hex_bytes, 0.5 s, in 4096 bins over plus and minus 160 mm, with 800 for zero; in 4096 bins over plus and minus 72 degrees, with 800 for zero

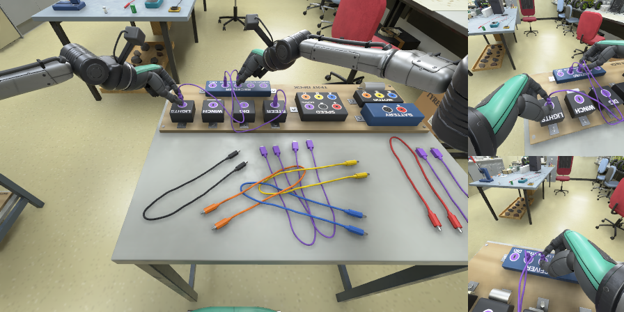R 17 343 593, -58 81 9, 12 -2 99, 1, tips 14 36 124, 17 59 126, 7 45 63, -10 43 56, -22 42 51. L -148 332 479, 58 81 4, 7 0 -100, 1, tips 14 -36 124, 16 -59 125, 7 -45 62, -10 -43 56, -22 -42 51. Base. Head 0 40. Camera 401, 0 77 64, 100 0 0

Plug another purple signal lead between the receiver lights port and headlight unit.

800800800800800800FFF8008008008008008008008008008008008008008008008038108207FE8098BBFFF8007F280080080D7FF800800800800800800800800800800800800800800
